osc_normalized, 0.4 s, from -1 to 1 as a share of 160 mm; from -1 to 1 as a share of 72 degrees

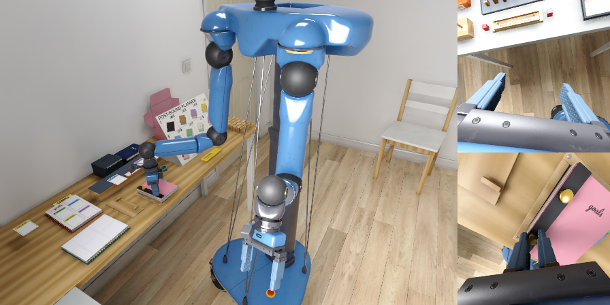R 422 -297 46, 0 0 -100, -41 -91 0, 17. L 444 457 245, 39 25 -89, 10 -97 -23, 94. Base. Camera 793 841 919, -49 -70 -51, -81 59 -4

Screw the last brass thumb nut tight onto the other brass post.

[0.000, 0.000, 0.000, -0.001, 0.001, -0.090, 1.00, 0.000, 0.000, 0.000, 0.000, 0.000, 0.000, -1.00, 0.000, 0.000, 0.000]
